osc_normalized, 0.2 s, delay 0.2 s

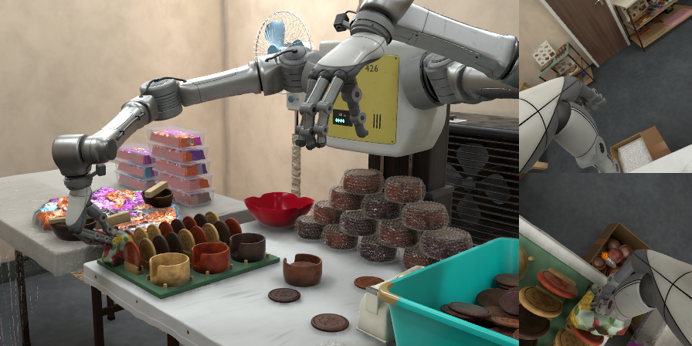R 636 -375 84, -71 6 -70, 70 -5 -71, 0, tips 17 43 135, 26 55 136, 7 54 136, -11 50 131. L 699 363 424, 0 0 -100, -100 0 0, 104, tips 9 10 133, 25 -112 135, 6 -113 135, -11 -113 131. Base. Camera 1421 923 560, -70 -69 -21, -70 71 0

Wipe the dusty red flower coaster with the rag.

[-0.009, 0.027, -0.041, 0.000, 0.000, 0.000, 1.00, 0.000, 0.000, 0.000, 0.000, 0.000, 0.000, 0.000, 0.000, 0.000, 0.000, 0.000, 0.000, 0.001, -0.002, 0.000, 0.000, 0.000, 0.000, -1.00, 0.000, 0.000, 0.000, 0.000, 0.000, 0.000, 0.000, 0.000, 0.000, 0.000, 0.000, 0.000, 0.000, 0.000, 0.000]
